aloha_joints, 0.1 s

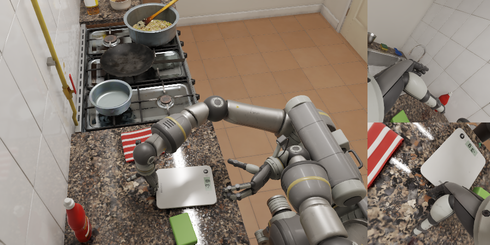R joints 135 23 -106 59 -75 86 39, 821 -162 951, 62 -5 -78, -78 7 -62, 81, tips 13 -10 103, 18 89 104, 3 85 106, -11 90 102, -24 88 86. L joints 169 28 -92 138 -124 115 14, 570 44 1253, 92 -39 -11, -39 -92 -4, 81, tips 13 10 103, 18 -89 104, 3 -90 105, -11 -90 102, -24 -88 86. Torso joints 126. Camera 768 501 2011, -11 -66 -75, -98 17 -1
[2.958, 0.481, -1.607, 2.411, -2.165, 2.009, 0.242, 1.00, 0.013, 0.010, 0.103, 0.018, -0.089, 0.104, 0.003, -0.090, 0.105, -0.011, -0.090, 0.102, -0.024, -0.088, 0.086, 2.363, 0.395, -1.856, 1.034, -1.306, 1.494, 0.688, 1.00, 0.013, -0.010, 0.103, 0.018, 0.089, 0.104, 0.003, 0.085, 0.106, -0.011, 0.090, 0.102, -0.024, 0.088, 0.086, 0.126]

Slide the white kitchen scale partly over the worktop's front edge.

[2.960, 0.480, -1.605, 2.411, -2.164, 2.010, 0.242, 1.00, 0.013, 0.010, 0.103, 0.018, -0.089, 0.104, 0.003, -0.090, 0.105, -0.011, -0.090, 0.102, -0.024, -0.088, 0.086, 2.397, 0.493, -1.858, 1.268, -1.318, 1.475, 0.816, 1.00, 0.013, -0.010, 0.103, 0.018, 0.089, 0.104, 0.003, 0.091, 0.105, -0.011, 0.090, 0.102, -0.024, 0.088, 0.086, 0.126]
